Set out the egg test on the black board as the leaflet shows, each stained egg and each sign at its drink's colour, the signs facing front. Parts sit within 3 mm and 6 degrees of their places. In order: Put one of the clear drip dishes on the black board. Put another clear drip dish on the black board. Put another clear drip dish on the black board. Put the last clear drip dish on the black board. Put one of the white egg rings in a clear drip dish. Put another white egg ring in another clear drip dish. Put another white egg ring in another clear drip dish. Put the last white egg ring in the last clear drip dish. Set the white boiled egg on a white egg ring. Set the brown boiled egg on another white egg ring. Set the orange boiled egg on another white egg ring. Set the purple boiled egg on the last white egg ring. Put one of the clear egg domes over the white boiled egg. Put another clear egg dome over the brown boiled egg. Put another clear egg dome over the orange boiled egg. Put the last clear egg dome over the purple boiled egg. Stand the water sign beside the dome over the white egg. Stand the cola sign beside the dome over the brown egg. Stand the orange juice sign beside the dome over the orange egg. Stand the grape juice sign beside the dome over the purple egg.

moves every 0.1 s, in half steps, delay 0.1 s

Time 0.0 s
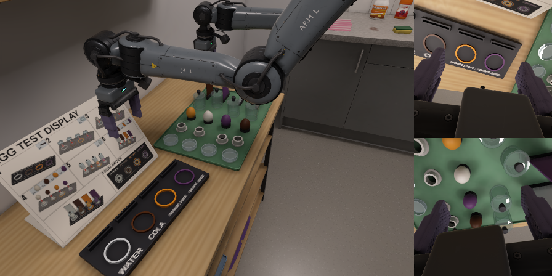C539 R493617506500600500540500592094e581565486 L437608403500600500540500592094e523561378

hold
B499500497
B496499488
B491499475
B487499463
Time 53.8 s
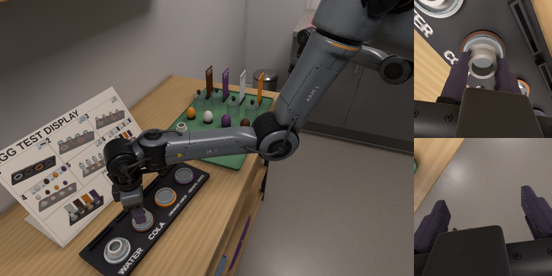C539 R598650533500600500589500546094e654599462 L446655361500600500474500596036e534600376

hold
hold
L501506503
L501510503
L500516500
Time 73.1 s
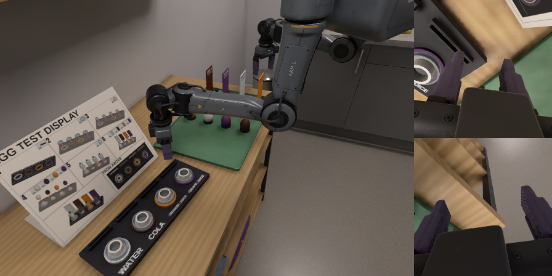C539 R561650571500600500581500559094e628599510 L456655425500600500482500598048e545605411

hold
hold
hold
hold
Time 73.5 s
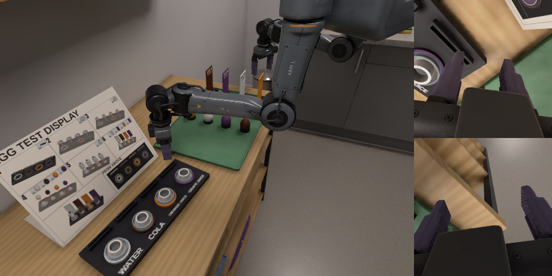C539 R560650571500600500581500559094e627599510 L456655424500600500482500598048e544605412

hold
hold
L505500510500500500509
L512498522
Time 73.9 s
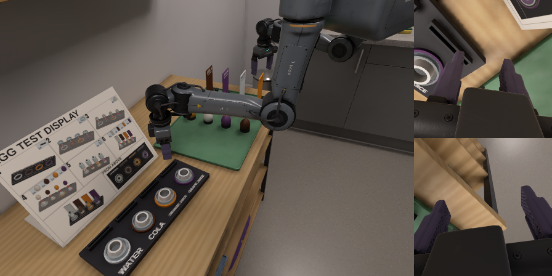C539 R560650572500600500581500559094e627599510 L456655425500600500482500598048e544605412

L522496542500502500500
L529496560
L539496576500504500500
L543494586500508500500
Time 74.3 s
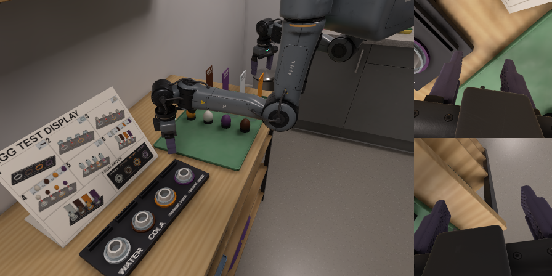C539 R560650572500600500581500559094e627599511 L461654433500600500483500598057e547605411

L546494589500508500500
L546494589501508499500
L545494590501508499500
L543492592500510500500
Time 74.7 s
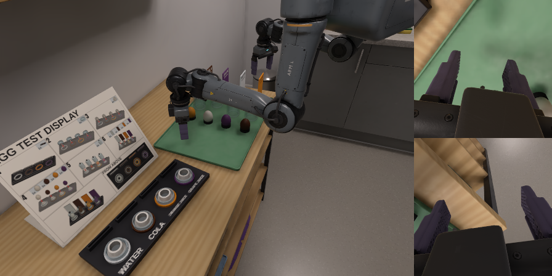C539 R560650572500600500581500559094e627599511 L471653453500600500488500599057e548605409

L545492590500510500500
L546494589503508500500
L545494587503506500500
L542494585501504499500
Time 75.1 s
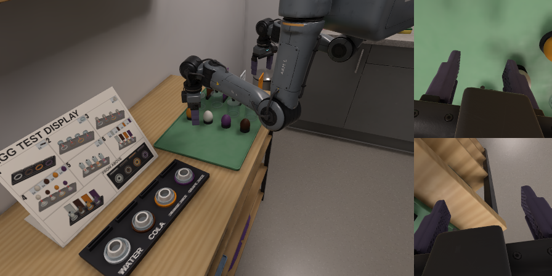C539 R560650572500600500581500559094e627599511 L481652472499600500495500600057e545605411

L534496569
L528496553500502500500
L518498533
L509498519
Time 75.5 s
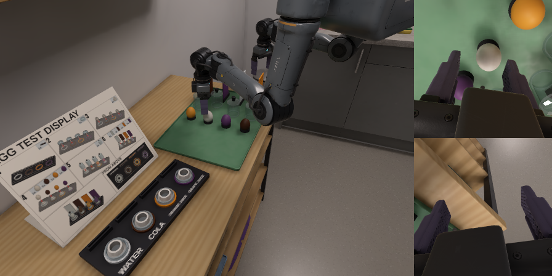C539 R560650572500600500581500559094e627599511 L489650488499600500497500600057e541605416

L503498511
hold
hold
hold
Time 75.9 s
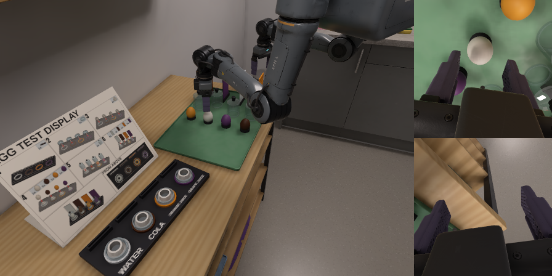C539 R560650572500600500581500559094e627599511 L490650491500600500498500600057e540605418

hold
L503510497
L506520497
L506538497
L503550497
